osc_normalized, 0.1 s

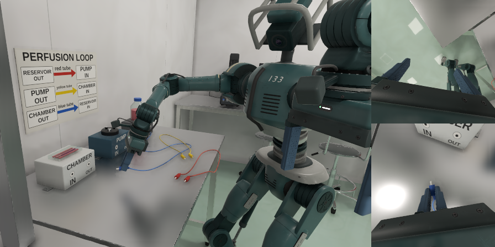R 568 -136 65, 38 -4 -92, -8 -100 0, 12. L 380 446 294, 0 0 -100, 0 -100 0, 110. Base. Camera 684 646 454, -39 -88 -27, -92 39 5

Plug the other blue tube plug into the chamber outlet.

[0.051, -0.031, 0.011, -0.004, -0.003, -0.110, 0.99, 0.000, 0.000, 0.000, 0.000, 0.000, 0.000, -1.00, 0.000, 0.000, 0.000]
